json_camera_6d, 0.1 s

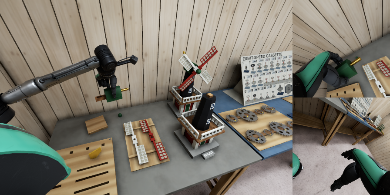R 451 671 217, 0 81 58, 48 -51 71, 96, tips 15 -12 123, 21 106 124, 4 106 125, -13 107 122, -28 104 102. L -159 -26 609, 0 82 58, 42 52 -74, 45, tips 16 -15 125, 24 -76 125, 6 -76 125, -10 -43 56, -22 -42 51. Base. Head 29 34. Camera 1468, -1 -82 -57
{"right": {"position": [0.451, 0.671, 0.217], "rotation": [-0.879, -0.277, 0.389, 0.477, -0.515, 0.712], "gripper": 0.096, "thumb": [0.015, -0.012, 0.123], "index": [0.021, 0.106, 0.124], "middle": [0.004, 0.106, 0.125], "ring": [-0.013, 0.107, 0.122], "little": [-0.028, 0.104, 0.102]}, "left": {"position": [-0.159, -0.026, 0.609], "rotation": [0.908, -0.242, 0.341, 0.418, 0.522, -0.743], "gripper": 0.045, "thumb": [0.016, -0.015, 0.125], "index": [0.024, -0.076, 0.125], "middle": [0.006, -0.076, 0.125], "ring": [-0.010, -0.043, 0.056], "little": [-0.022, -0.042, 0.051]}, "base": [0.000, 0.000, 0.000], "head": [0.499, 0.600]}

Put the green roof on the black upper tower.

{"right": {"position": [0.451, 0.670, 0.217], "rotation": [-0.879, -0.277, 0.389, 0.477, -0.515, 0.712], "gripper": 0.096, "thumb": [0.015, -0.012, 0.123], "index": [0.021, 0.106, 0.124], "middle": [0.004, 0.106, 0.125], "ring": [-0.013, 0.107, 0.122], "little": [-0.028, 0.104, 0.102]}, "left": {"position": [-0.117, -0.033, 0.601], "rotation": [0.965, -0.153, 0.214, 0.263, 0.555, -0.789], "gripper": 0.031, "thumb": [0.017, -0.042, 0.118], "index": [0.023, -0.061, 0.123], "middle": [0.005, -0.062, 0.121], "ring": [-0.010, -0.043, 0.056], "little": [-0.021, -0.042, 0.051]}, "base": [0.000, 0.000, 0.000], "head": [0.499, 0.600]}
